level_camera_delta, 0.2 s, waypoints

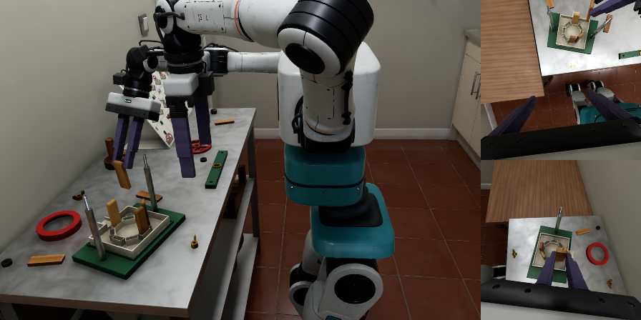R -324 437 862, -26 87 -42, -91 -7 42, 25. L -107 337 685, 0 100 0, 14 0 99, 128. Base. Camera 641, -3 46 89, 100 7 0

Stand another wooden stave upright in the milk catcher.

R493510455489501500490 L500500500 B500500500
